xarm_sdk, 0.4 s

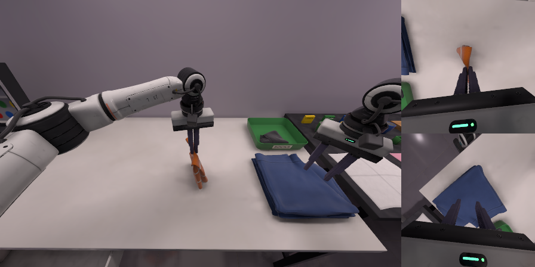R 411 -382 1001, 0 0 -100, 71 70 0, 46. L 511 26 995, 0 0 -100, -20 98 0, 5. Base. Head 0 40. Camera 155 0 1376, 77 0 -64, 0 -100 0
right.set_servo_cartesian([410.8, -382.0, 1001.4, -180.0, 0.0, 134.4])
right.set_gripper_position(302)
left.set_servo_cartesian([511.1, 26.0, 995.0, 179.7, 0.0, -168.3])
left.set_gripper_position(31)
base.move(0.0, 0.0, 0.0)
head.move(0.0, 40.0)

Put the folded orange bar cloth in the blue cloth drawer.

right.set_servo_cartesian([410.8, -382.1, 1001.1, -180.0, 0.1, 134.4])
left.set_servo_cartesian([500.1, 57.0, 1020.9, 180.3, 1.5, -161.3])
left.set_gripper_position(0)
base.move(-0.2, 0.0, 0.0)
